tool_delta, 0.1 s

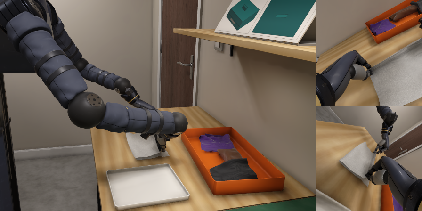R 21 492 1077, 5 95 32, -39 -27 88, 0, tips 6 46 123, 17 48 125, 7 46 63, -10 43 56, -22 42 51. L -31 491 1292, 7 97 -23, -98 3 -18, 0, tips 14 -41 125, 17 -51 126, 7 -45 63, -10 -43 56, -22 -42 51. Base. Camera 520, 1 28 96, 100 -2 0

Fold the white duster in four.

R498499501500500500500t511518492i503481491m500500500r500500500l501499501 L499499502501500500500t503479492i503521491m500500500r500500500l501501500 B500500500
